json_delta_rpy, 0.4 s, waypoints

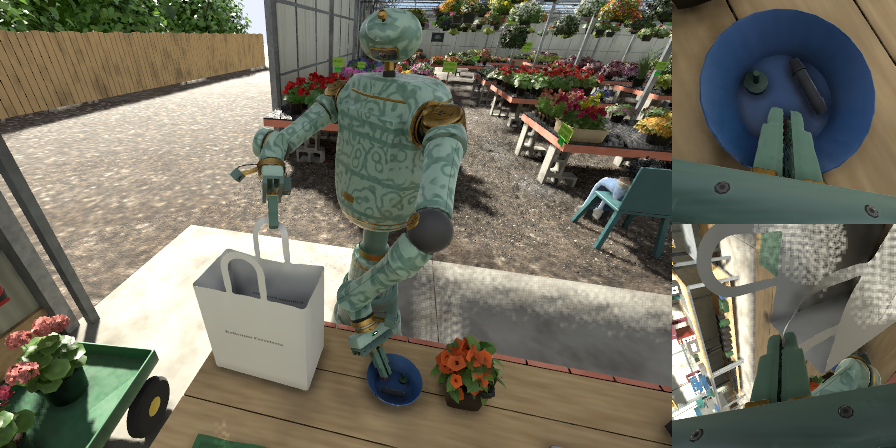R 483 177 398, 31 71 -63, -15 -62 -77, 0. L 314 435 29, -6 64 -76, 99 11 1, 5. Camera 702 766 777, -47 -71 -52, -84 54 3

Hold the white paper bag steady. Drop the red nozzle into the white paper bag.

{"right": {"position": {"x": -21.3, "y": -21.8, "z": -14.6}, "rotation": {"roll": 2.4, "pitch": -1.1, "yaw": 0.9}}, "left": {"position": {"x": 0.0, "y": -0.1, "z": -0.1}, "grip": 0.00}}
